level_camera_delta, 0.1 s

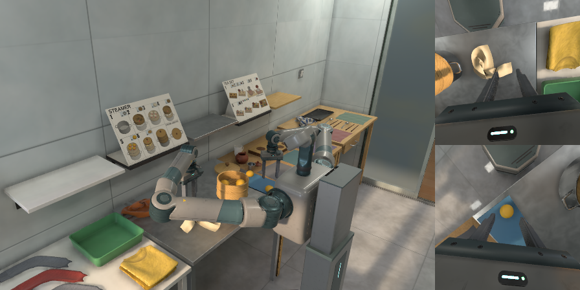R 338 1013 1839, 0 100 0, -100 0 -10, 70. L -124 928 1430, 0 100 0, -63 0 -77, 50. Base. Camera 1126, 1 40 92, 100 -1 0

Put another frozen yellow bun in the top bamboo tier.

R503534503501501500500 L500500500 B500500500
